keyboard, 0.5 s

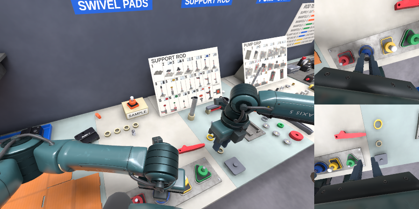R 220 432 286, 0 100 0, 91 0 41, 26. L 13 469 164, 2 99 14, 99 0 -11, 15. Base. Camera 540, 0 65 76, 100 0 0

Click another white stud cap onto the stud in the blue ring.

L> f21 w1 x8
